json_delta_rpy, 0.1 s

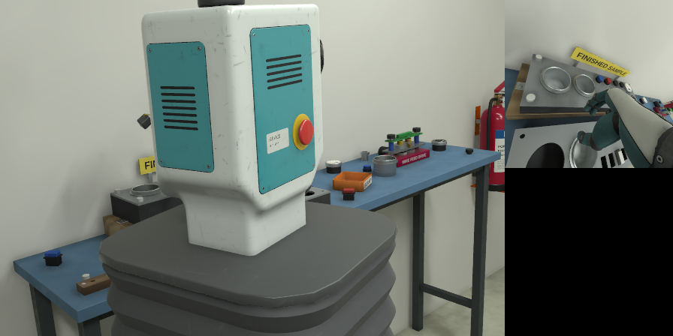R 486 -452 158, 0 0 -100, 68 -73 0, 40, tips 15 19 125, 24 74 126, 6 74 125, -10 41 66, -21 39 59. Base. Camera -483 611 535, 57 -79 -24, -82 -57 -6

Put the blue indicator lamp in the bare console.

{"arm": {"position": {"x": 10.8, "y": 17.8, "z": 0.1}, "rotation": {"roll": 0.0, "pitch": 0.0, "yaw": 4.2}}}
